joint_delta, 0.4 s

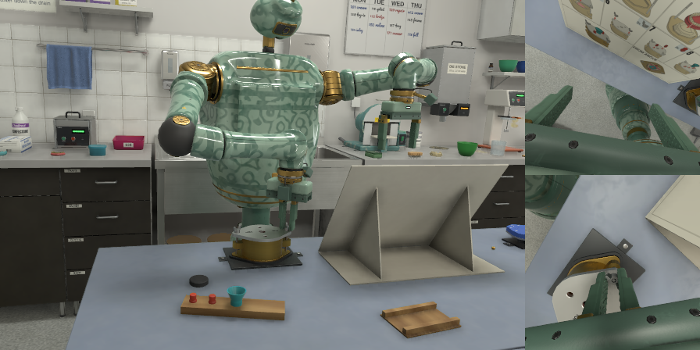R joints 67 31 -91 116 -150 106 105, 343 -93 86, 0 0 -100, 80 60 0, 16. L joints 114 56 -103 121 136 -107 97, 383 240 296, 0 0 -100, 0 -100 0, 110. Torso joints 426. Base. Camera 1243 -685 443, -85 48 -20, 48 87 4

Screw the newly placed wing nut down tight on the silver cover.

R489499513495491510867497 L499500500499499500499500 B500500500
